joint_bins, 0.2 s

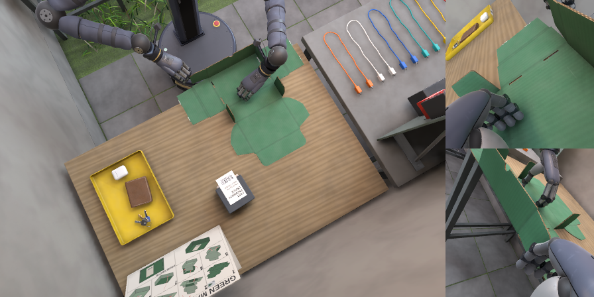R joints 7 76 -42 132 39 -33 24, 373 -220 19, 10 9 -99, 76 63 13, 65, tips 15 7 124, 21 86 125, 4 87 125, -12 88 121, -28 89 109. L joints 47 9 -38 66 63 -78 -53, 585 7 17, 1 -1 -100, -11 99 -1, 68, tips 15 -4 124, 21 -87 125, 4 -86 125, -12 -87 122, -28 -89 109. Torso joints 676. Base. Camera 927 -303 1174, -14 7 -99, 48 88 0

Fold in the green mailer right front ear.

128 128 128 129 128 127 128 170 128 128 128 128 128 128 128 128 128 128 128 128 128 128 128 128 128 128 128 128 128 128 139 129 126 128 128 132 128 128 130 127 128 128 128 128 128 128 128 128 128 128
